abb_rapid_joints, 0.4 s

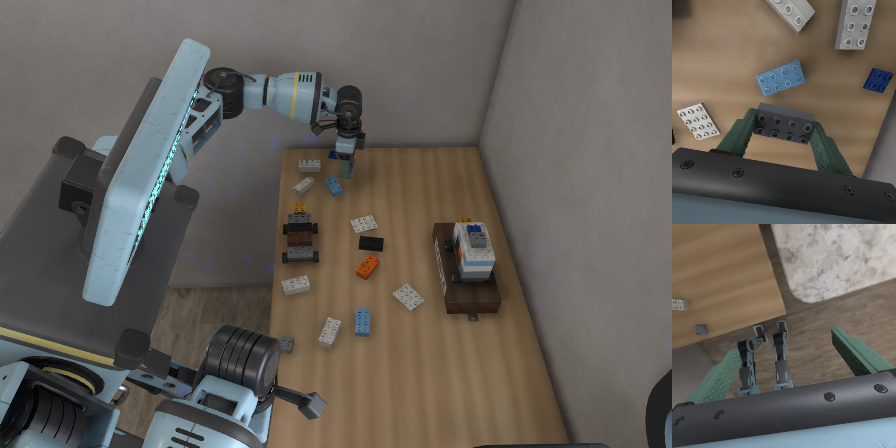R joints 150 52 -91 125 -62 98 -106, 377 -211 295, 0 0 -100, 0 -100 0, 110. L joints 125 79 -104 78 -87 81 -10, 469 611 83, 1 -1 -100, 14 99 0, 63. Torso joints 363. Base. Camera 502 -498 1066, -4 67 -74, 100 6 0
T_ROB_R: MoveAbsJ [150.3,51.9,-91.4,124.6,-61.9,97.6,-105.6], vmax, fine, tool0;
T_ROB_R: g_MoveTo 110.0;
T_ROB_L: MoveAbsJ [125.0,78.9,-103.6,77.6,-86.9,81.2,-9.7], vmax, fine, tool0;
T_ROB_L: g_MoveTo 62.5;
Set_torso [363.2];
Set_base [0.0,0.0,0.0];

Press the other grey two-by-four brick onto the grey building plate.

T_ROB_L: MoveAbsJ [125.5,84.9,-100.2,102.4,-90.0,85.3,-15.7], vmax, fine, tool0;
T_ROB_L: g_MoveTo 52.9;
